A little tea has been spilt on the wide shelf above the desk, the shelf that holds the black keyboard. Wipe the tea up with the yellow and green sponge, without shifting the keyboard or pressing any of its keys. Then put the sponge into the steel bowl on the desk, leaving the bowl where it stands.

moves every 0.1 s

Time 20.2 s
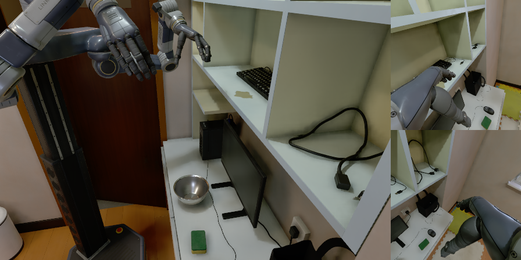C530 R472539396532593517542502409096t515488623i521606624m504606625r487607622l472604602e392538377 L499552466498588453413522545096t515512623i521394624m504394625r487393622l472396602e468573552

R498499500 L498499500
L498508497500499500500
L499521493500498500500
R497500499 L500534489500496501500
L500545486499495501500e495530499
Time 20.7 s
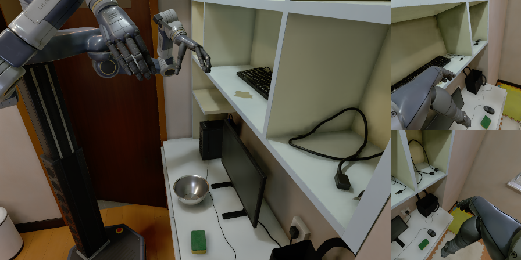C530 R471539396531593517542502409096t515488623i521606624m504606625r487607622l472604602e392538377 L499564462499588453411521541096t515512623i521394624m504394625r487393622l472396602e467580551

L500551484499495501500e493533498
L500552484499494501500e492534496
L500551484500494501500e491534496
L501551484500494500500e490533493
L501551484500494500500e489532492
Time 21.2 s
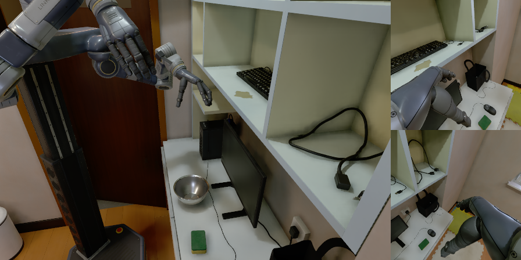C530 R471539396531593517542502409096t515488623i521606624m504606625r487607622l472604602e392538377 L501593453503588452407520531096t515512623i521394624m504394625r487393622l472396602e462598550

L500552484499495501500e487532491
L500552484499495501500e485532489
L501551485500494501500e484531487
L501551485500494501500e484529486
L501552484499494501500e483528486
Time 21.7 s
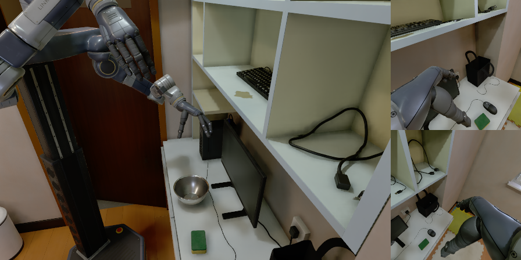C530 R471539396531593517542502409096t515488623i521606624m504606625r487607622l472604602e392538377 L502622444506587451404518521096t515512623i521394624m504394625r487393622l472396602e454616544

L501552484499494501500e482526485
L501551485500494501500e482523484
L501551485500494500500e483521483
L501551485499494500500e483520482
L501551485499494501500e485517481
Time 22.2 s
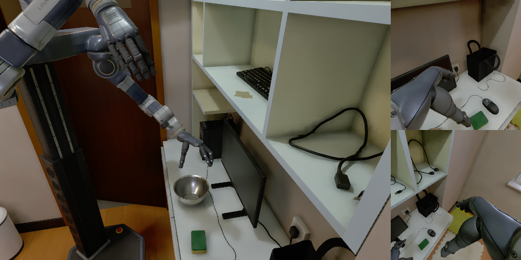C530 R471539396531593517542502409096t515488623i521606624m504606625r487607622l472604602e392538377 L504651436510587451402516509096t515512623i521394624m504394625r487393622l472396602e443629536

L501552485500494501500e487514480
L502552485500494501500e490512478
L502551485499494501500e493510478
L502546486499495500500e496507479
L501539489499495500500e499503480
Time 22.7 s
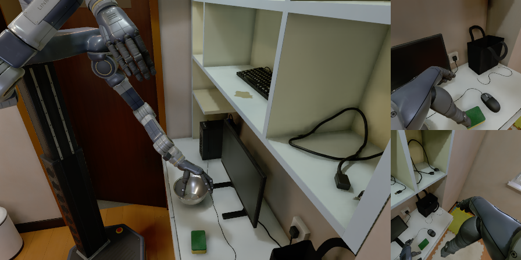C530 R471539396531593517542502409096t515488623i521606624m504606625r487607622l472604602e392538377 L505679427513587452401515500096t515512623i521394624m504394625r487393622l472396602e438635525

L501530492499496500500e502501483
L501522494500497500500
L500513497500498500500
hold
hold
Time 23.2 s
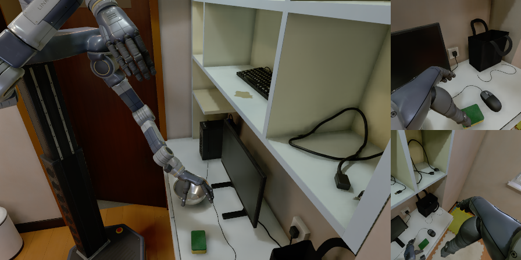C530 R471539396531593517542502409096t515488623i521606624m504606625r487607622l472604602e392538377 L505688425514586452401514496096t515512623i521394624m504394625r487393622l472396602e438636519

hold
hold
hold
hold
L499498501
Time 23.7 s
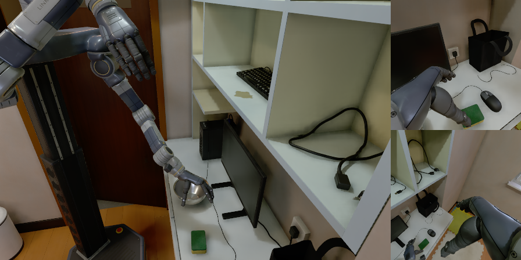C530 R471539396531593517542502409096t515488623i521606624m504606625r487607622l472604602e392538377 L506688425514586452401514496096t515512623i521394624m504394625r487393622l472396602e438636519

hold
hold
hold
R499501501 L499502500
R499507501e501508500 L499507500e503507499
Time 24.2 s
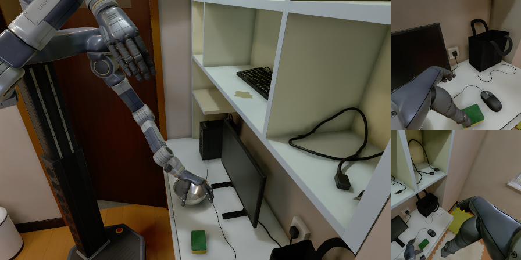C530 R471540396532593517542502409096t515488623i521606624m504606625r487607622l472604602e392538377 L506689425514586452401514496096t515512623i521394624m504394625r487393622l472396602e438636519

R498515500e500516501 L499513500e502515499
R498520500e500522500 L499520500e502520499
R499524500e501525499 L499525500e501521498
R499526500e501525498 L499525501e501521498
R498522501e500523499 L498522501e501520498
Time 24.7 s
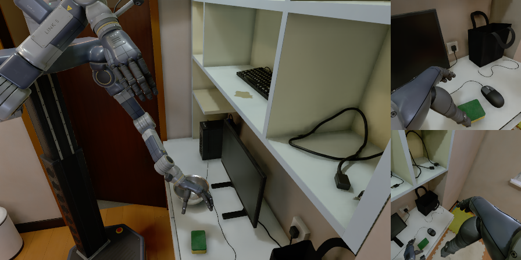C530 R471553396532593517542502409096t515488623i521606624m504606625r487607622l472604602e392550376 L506701425514586452401514496096t515512623i521394624m504394625r487393622l472396602e438646519

R497519501e501521500 L499519501e501519499
R498518501e501520501 L499518501e502519499
R499519501e500520500 L499519500e502519499
R499519500e500520500 L499519500e502519499
R498519500e500520500 L499518500e502519499
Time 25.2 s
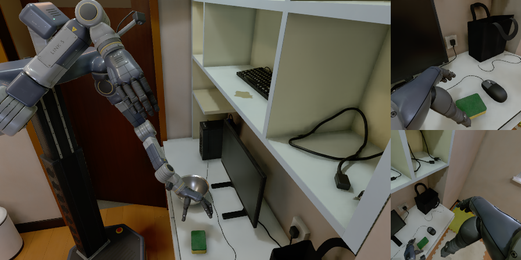C530 R471563396531593517542502409096t515488623i521606624m504606625r487607622l472604602e392561376 L505712425514586452401514496096t515512623i521394624m504394625r487393622l472396602e438657519

R498519500e501520500 L499518501e502519499
R498515501e501518502 L499515501e502519500
R498508501e501512503 L499508501e502515500
R498502501
hold
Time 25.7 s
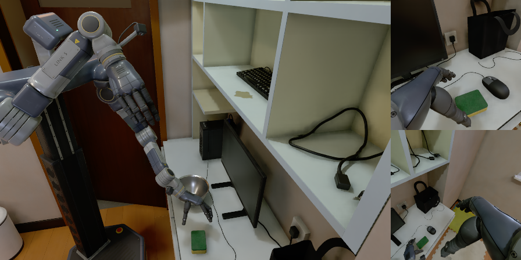C530 R471569396531593517542502409096t515488623i521606624m504606625r487607622l472604602e392568377 L506717425514586452401514496096t515512623i521394624m504394625r487393622l472396602e438666519

hold
hold
hold
R499500500 L500511494t500496501i500505501m500505500r500505500l500503502
L500522487
